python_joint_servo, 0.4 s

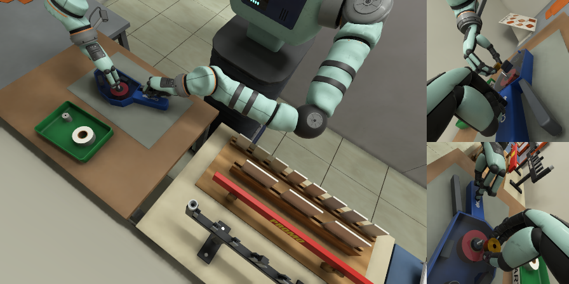R joints 72 75 -73 92 137 -59 -39, 516 -256 919, 0 0 -100, 29 96 0, 18, tips 13 25 104, 20 56 105, 5 55 105. L joints 64 23 -68 97 36 -44 52, 470 -147 890, 23 -37 -90, -48 76 -43, 0, tips 18 -37 68, 14 -43 105, 5 -37 63. Torso joints 237. Base. Camera 764 195 1483, -43 -15 -89, -57 81 14
right.servo_j([1.257, 1.303, -1.273, 1.601, 2.390, -1.033, -0.675])
right.gripper.move(0.018)
right.move_thumb(0.013, 0.025, 0.104)
right.move_index(0.020, 0.056, 0.105)
right.move_middle(0.005, 0.055, 0.105)
left.servo_j([1.116, 0.402, -1.179, 1.696, 0.624, -0.765, 0.913])
left.gripper.move(0.000)
left.move_thumb(0.018, -0.037, 0.068)
left.move_index(0.014, -0.043, 0.105)
left.move_middle(0.005, -0.037, 0.063)
torso.move(0.237)
base.move(0.000, 0.000, 0.000)

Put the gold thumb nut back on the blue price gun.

right.servo_j([1.254, 1.273, -1.254, 1.589, 2.435, -1.110, -0.743])
right.gripper.move(0.004)
right.move_thumb(0.014, 0.037, 0.100)
right.move_index(0.019, 0.048, 0.103)
right.move_middle(0.005, 0.049, 0.103)
left.servo_j([1.114, 0.388, -1.190, 1.664, 0.621, -0.754, 0.904])
left.move_index(0.013, -0.048, 0.106)
left.move_middle(0.005, -0.036, 0.062)
